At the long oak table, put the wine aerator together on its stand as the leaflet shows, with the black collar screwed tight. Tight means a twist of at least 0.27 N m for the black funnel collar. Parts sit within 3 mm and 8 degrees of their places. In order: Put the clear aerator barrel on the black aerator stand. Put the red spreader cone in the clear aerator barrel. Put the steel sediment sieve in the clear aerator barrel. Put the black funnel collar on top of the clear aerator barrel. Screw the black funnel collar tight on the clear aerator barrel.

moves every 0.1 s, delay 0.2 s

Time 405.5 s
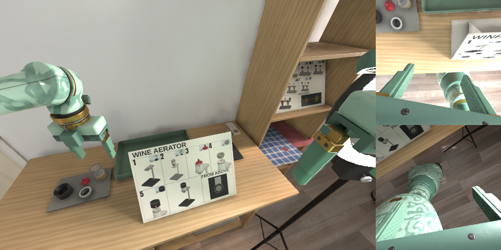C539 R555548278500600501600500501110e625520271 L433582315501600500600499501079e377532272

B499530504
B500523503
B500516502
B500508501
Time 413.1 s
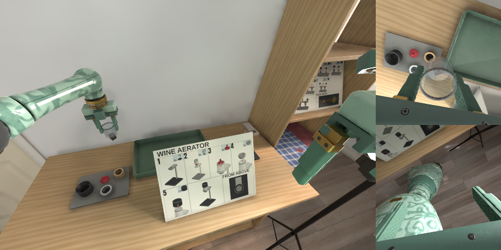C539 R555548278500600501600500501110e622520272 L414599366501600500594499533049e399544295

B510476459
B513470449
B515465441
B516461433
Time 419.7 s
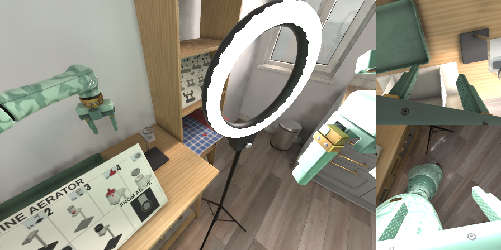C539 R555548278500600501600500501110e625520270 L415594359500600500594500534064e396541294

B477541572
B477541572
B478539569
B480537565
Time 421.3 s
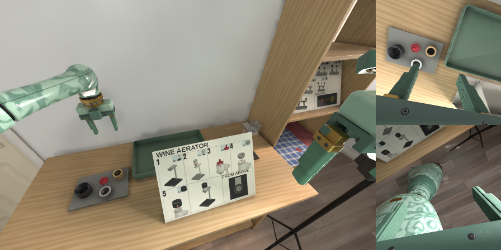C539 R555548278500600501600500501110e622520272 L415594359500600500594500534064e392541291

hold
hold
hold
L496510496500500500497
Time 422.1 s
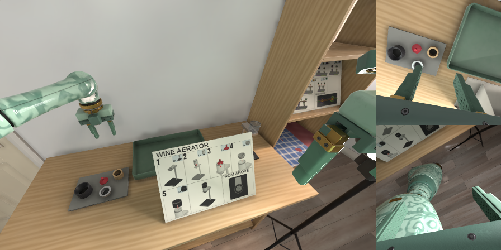C539 R555548278500600501600500501110e622520272 L413601357500600500594500534054e391544289

L482549484500500500494
L482549484
L483549484500501500497
L482548484
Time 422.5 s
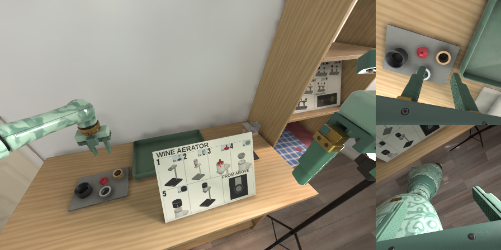C539 R555548278500600501600500501110e622520272 L404626350500600500594500534043e385556282

L483546485
L487537488
L491526491
L495513495
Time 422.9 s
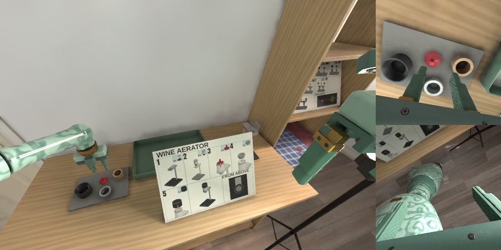C539 R555548278500600501600500501110e622520272 L398644344500600499594500534040e384563279

hold
hold
hold
L500511500
L499521500
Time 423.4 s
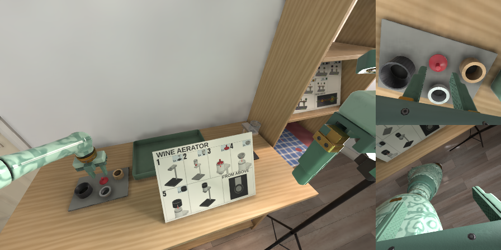C539 R555548278500600501600500501110e622520272 L396649343500600500594500534040e384566277

L499519500
L499512499
L500506499
hold
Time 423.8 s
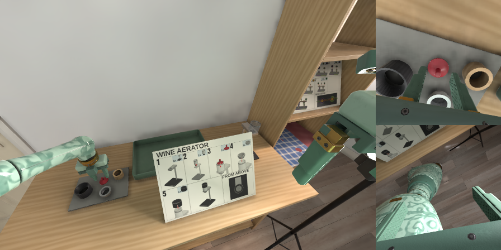C539 R555548278500600501600500501110e622520271 L396655343500600500594500534040e386570278

hold
L500499500500500500467
hold
hold
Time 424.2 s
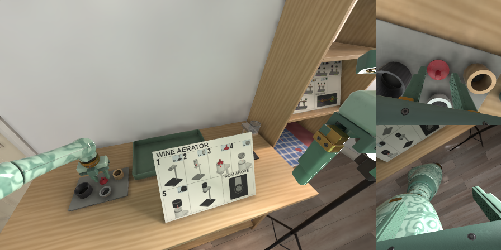C539 R555548278500600501600500501110e622520272 L396657343500600500594500534031e387571278

hold
hold
L500500500500500500497
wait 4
L500500499
L499500499
L499500499
hold
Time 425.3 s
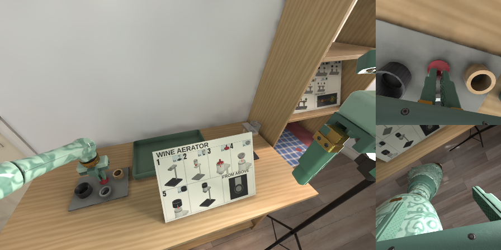C539 R555548278500600501600500501110e622520272 L396657343500600500594500534009e387571279

hold
L500491500
L500480500
L502468502e489481498
L505459504e490478500
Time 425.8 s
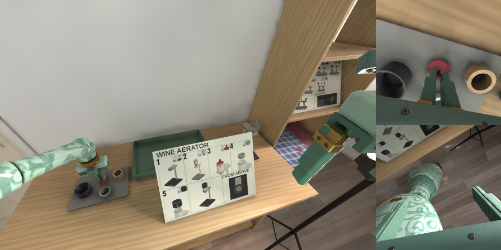C539 R555548278500600501600500501110e622520272 L395655343500600500594500534009e386570278

L508453507e493477502
L512450510
L516450513
L519451516500499500500
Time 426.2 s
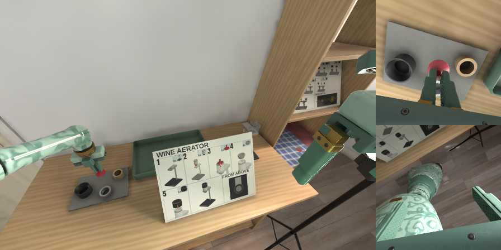C539 R555548278500600501600500501110e622520272 L397639345500600500594500534009e382561278

L521452518
L522453517
L521453517
L519456516
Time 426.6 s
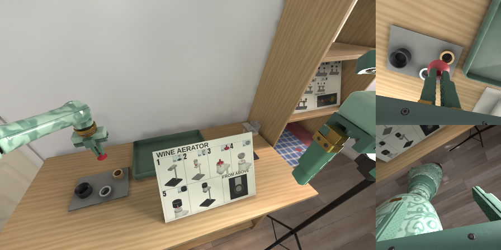C539 R555548278500600501600500501110e622520272 L405617351500600500594500534009e384552282

L515465512
L511475508
L506487505
hold
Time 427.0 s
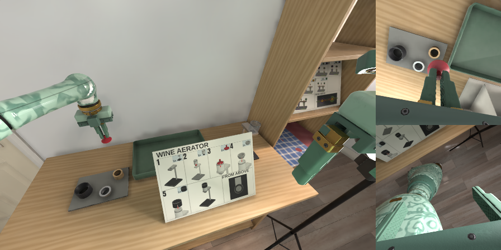C539 R555548278500600501600500501110e622520272 L413598358500600500594500534009e391543290

L500499500
hold
hold
B502496493
B505489482
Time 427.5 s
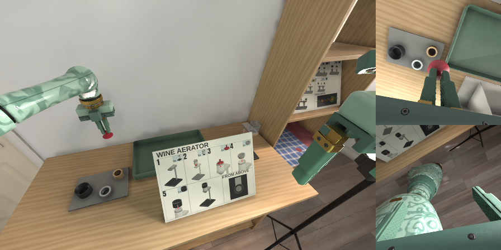C539 R555548278500600501600500501110e622520272 L415596359500600500594500534009e392543290

B508482470
B511474459
B514467448
B516462439
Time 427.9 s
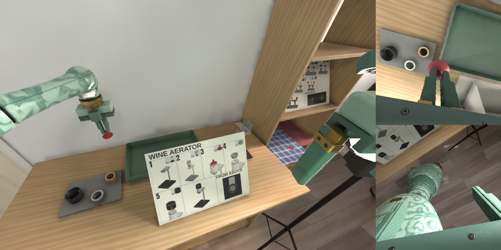C539 R555548278500600501600500501110e625520270 L415596359500600500594500534009e396543293

B517458432
L501499499 B518455427
B519454425
B519452424
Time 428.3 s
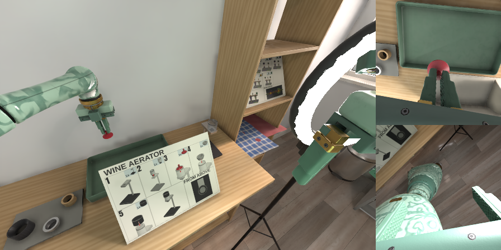C539 R555548278500600501600500501110e626520269 L415596359500600500594500534009e397543294

B518454427
B518457431
B516461438
B514466446
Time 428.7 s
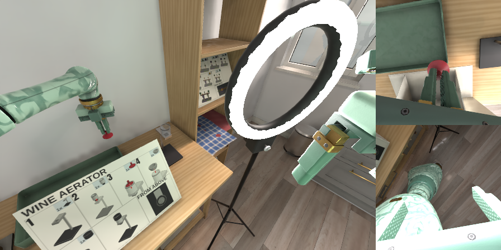C539 R555548278500600501600500501110e625520269 L414596359500600500594500534009e395543294

B512472455
B509480467
B506488479
hold
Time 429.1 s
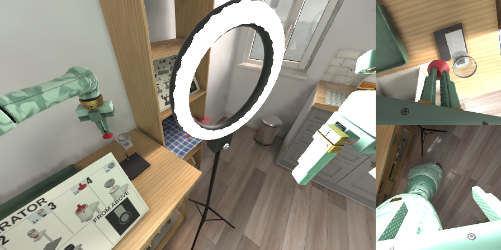C539 R555548278500600501600500501110e621520271 L414596359499600500594501534009e391543290

hold
hold
hold
hold
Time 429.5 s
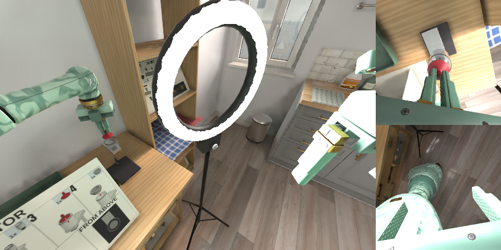C539 R555548278500600501600500501110e622520271 L414596359500600500594500534009e392543290

hold
hold
hold
hold
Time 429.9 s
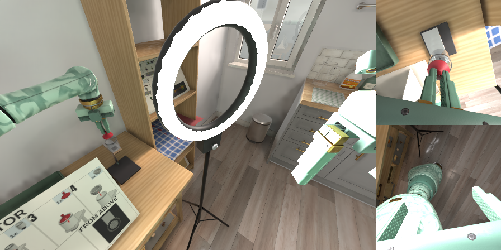C539 R555548278500600501600500501110e622520271 L414596359500600500594500534009e392543290

hold
L503506499
L505512499
L504512499
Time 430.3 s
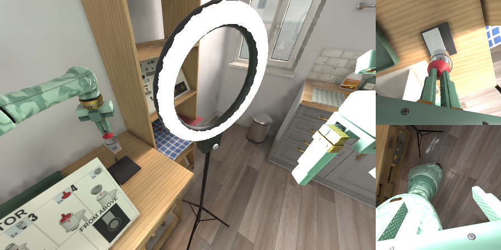C539 R555548278500600501600500501110e622520272 L415596359500600500594500534009e392543290

L502509499
L500508500
L500507500
L500504499
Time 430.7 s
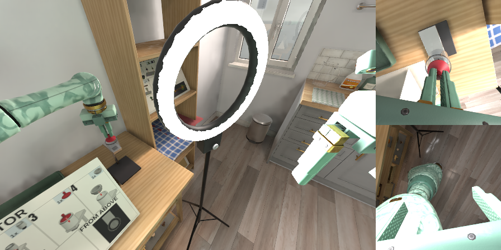C539 R555548278500600501600500501110e622520271 L416601358500600500594500534009e392545290

hold
hold
hold
L500508500
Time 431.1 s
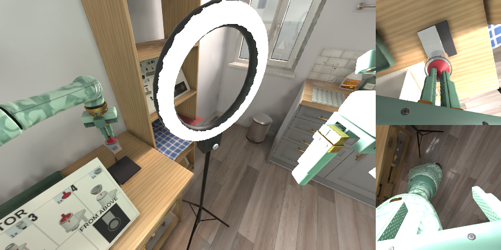C539 R555548278500600501600500501110e622520272 L416603358500600500594500534009e392546290

L500516500
L500518499
L500518499
L500513499
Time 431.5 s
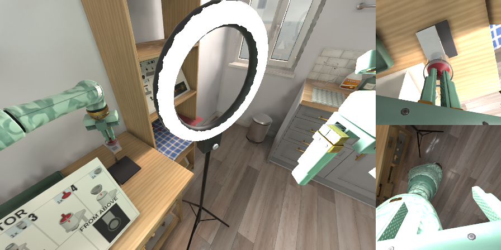C539 R555548278500600501600500501110e622520271 L416608358500600500594500534009e393549290

L501508499500500500504
L500503500
L500501500
hold
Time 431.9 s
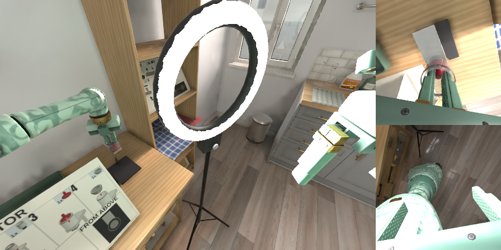C539 R555548278500600501600500501110e622520272 L416613359500600500594500534013e393551290

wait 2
L500490500
L500479500
L500470500
L500466499
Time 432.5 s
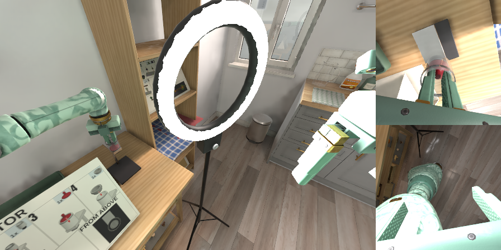C539 R555548278500600501600500501110e622520272 L416611359500600500594500534013e393551290

L500468499
L500475500
L500487500
L500496500
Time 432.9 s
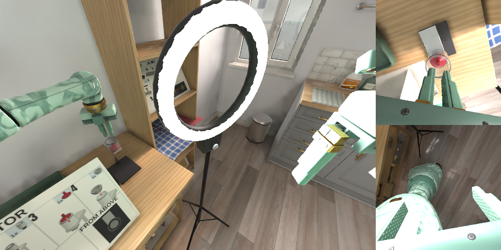C539 R555548278500600501600500501110e622520272 L416596359500600500594500534013e392543290

hold
hold
B499501502
B497506509
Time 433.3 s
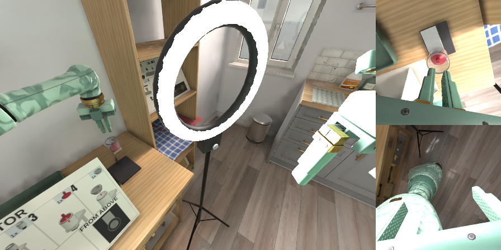C539 R555548278500600501600500501110e622520272 L416594359500600500594500534013e392542291

B495512519
B491518529
B488524538
B485529547
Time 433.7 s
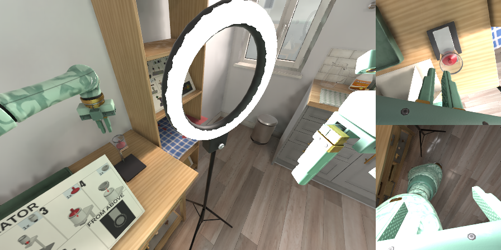C539 R555548278500600501600500501110e623520270 L416594359499600500594501534013e393542292

B483533554
B481536559
B480539564
B478541567
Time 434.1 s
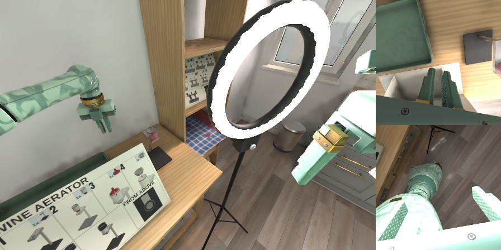C539 R555548278500600501600500501110e625520270 L416594359500600500594500534013e396542294

B477541568
B478541568
B479540566
B480538562
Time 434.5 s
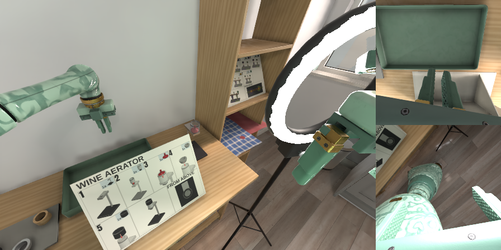C539 R555548278500600501600500501110e622520272 L416595359500600500594500534013e393542291

B482535556
B484531551
B486526543
B489522534
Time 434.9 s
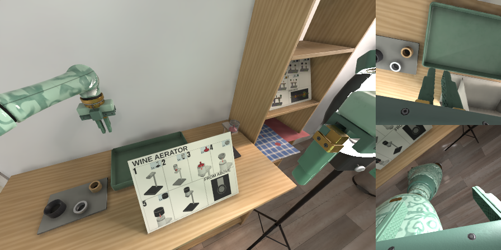C539 R555548278500600501600500501110e623520272 L416595359500600500594500534013e393542291

B493516525
B496509515
hold
hold
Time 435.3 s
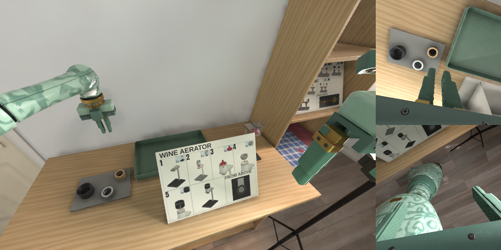C539 R555548278500600501600500501110e623520271 L416595359500600500594500534013e394542292

hold
hold
hold
hold
